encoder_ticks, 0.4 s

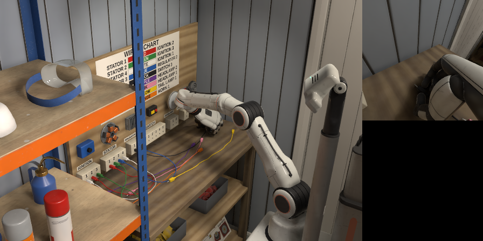R joints 19 41 64 -72 97 119, 664 -404 0, 30 -37 -88, -85 -53 -6, 6, tips 25 46 154, 26 87 156, 9 61 106, -14 57 93, -30 56 84. Torso joints 277. Base. Camera -291 1284 1011, 50 -74 -45, -83 -56 1
2270,2520,2782,1228,3157,3398,6,25,46,154,26,87,156,9,61,106,-14,57,93,-30,56,84,277,0,0,2048

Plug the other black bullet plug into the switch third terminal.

2270,2519,2784,1229,3155,3400,0,24,50,154,26,81,157,9,62,106,-14,57,94,-30,56,85,277,0,0,2048
